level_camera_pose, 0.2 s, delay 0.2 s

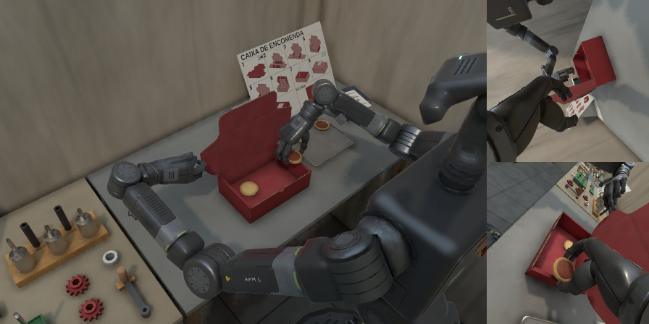R 158 885 913, -1 100 2, -83 0 -56, 51, tips 15 12 125, 24 78 125, 6 79 125, -10 42 58, -22 41 53. L -156 807 794, 16 42 89, -98 0 17, 40, tips 15 -19 124, 24 -74 125, 6 -74 125, -10 -40 66, -22 -40 59. Base. Camera 1838, 0 71 71, 100 0 0
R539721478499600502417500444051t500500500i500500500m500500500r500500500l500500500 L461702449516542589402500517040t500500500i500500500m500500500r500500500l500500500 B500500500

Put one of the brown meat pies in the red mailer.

R522725461499600501421500438037t500506500i500497500m500498500 L461702448516542589402500517040
